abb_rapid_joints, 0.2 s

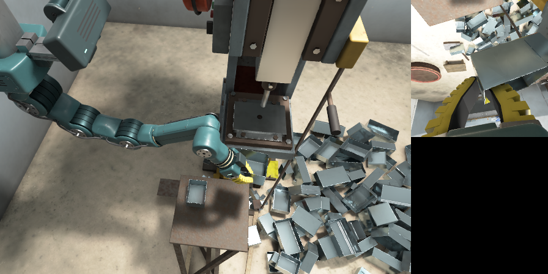R joints 5 42 24 55 1 -82 -4, 669 -112 288, 63 -4 -77, 1 100 -4, 0. Torso joints 56. Camera 557 -499 1109, -5 54 -84, 99 10 1
MoveAbsJ [4.7,41.8,24.2,54.8,0.8,-81.6,-4.5], vmax, fine, tool0;
g_MoveTo 0.0;
Set_torso [55.7];

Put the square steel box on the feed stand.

MoveAbsJ [8.4,35.5,24.3,58.1,3.2,-78.8,-7.7], vmax, fine, tool0;
g_MoveTo 0.2;
